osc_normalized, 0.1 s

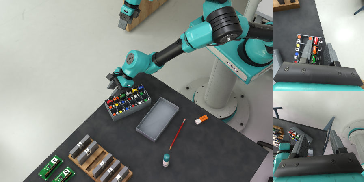R 567 -263 245, 39 0 -92, -80 -50 -34, 58. L 791 -35 136, 66 -9 -75, -14 -99 0, 33. Camera 1121 681 1332, -29 -46 -84, -82 57 -3

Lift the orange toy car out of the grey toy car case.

[0.007, 0.011, -0.017, 0.085, 0.030, -0.143, -0.23, 0.004, 0.016, -0.079, 0.000, 0.000, 0.000, 0.30]
